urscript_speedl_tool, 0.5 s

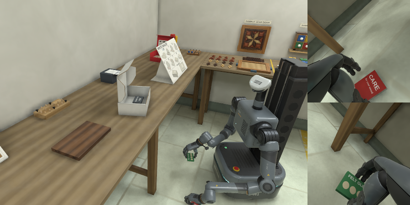R 318 1176 1273, -3 100 -1, -100 -3 6, 51, tips 17 9 124, 26 77 125, 6 77 124, -15 76 121. L 312 1355 968, -1 100 3, 79 2 -61, 76, tips 17 -1 123, 28 -93 124, 6 -93 124, -13 -40 67. Base. Camera 1395, 1 47 88, 100 -2 0

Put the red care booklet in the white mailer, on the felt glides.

speedl(in_tool([0.000, 0.000, 0.000, 0.00, 0.00, 0.00]), a=5) # right
rq_move(159) # right
set_thumb([0.000, 0.000, 0.000]) # right
set_index([0.000, 0.000, 0.000]) # right
set_middle([0.000, 0.000, 0.000]) # right
set_ring([0.000, 0.000, 0.000]) # right
speedl(in_tool([-0.003, 0.001, 0.033, 0.00, 0.00, 0.00]), a=5) # left
rq_move(54) # left
set_thumb([0.000, 0.000, 0.000]) # left
set_index([0.000, 0.000, 0.000]) # left
set_middle([0.000, 0.000, 0.000]) # left
set_ring([0.000, 0.000, 0.000]) # left
set_base([0.000, 0.000, 0.000])
